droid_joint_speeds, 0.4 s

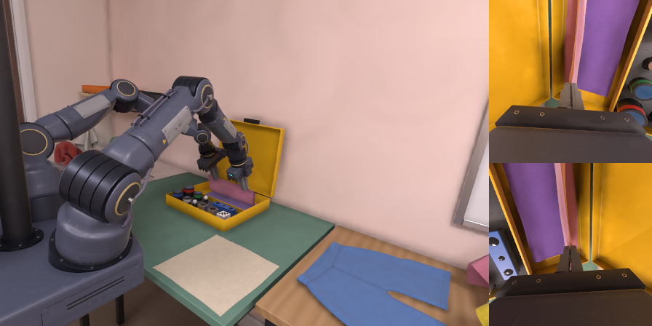R joints -22 66 -22 62 -9 34 -71, 703 -80 94, 42 0 -91, 91 -1 42, 2. L joints -2 66 21 61 -63 46 -46, 704 80 95, 43 0 -90, -90 1 -43, 2. Torso joints 501. Base. Camera -195 -719 502, 78 56 -27, 60 -79 8

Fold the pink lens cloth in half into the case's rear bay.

[-0.06, -0.03, -0.04, 0.29, -0.02, -0.23, 0.07, 0.97, -0.01, -0.06, -0.11, 0.29, -0.11, -0.18, 0.24, 0.97, 0.000, 0.000, 0.000, 0.000]
